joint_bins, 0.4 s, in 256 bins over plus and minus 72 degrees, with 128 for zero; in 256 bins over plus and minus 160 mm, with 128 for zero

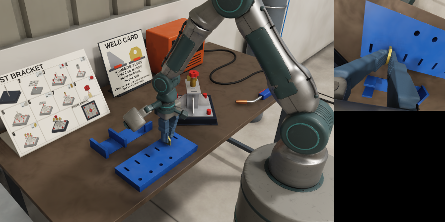R joints -29 33 120 0 28 12, 437 223 871, 0 0 -100, -30 95 0, 6. Torso joints 187. Base. Camera -409 708 1640, 72 -42 -55, -49 -87 1

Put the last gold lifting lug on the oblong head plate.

128 127 128 128 129 128 0 128 128 128 128
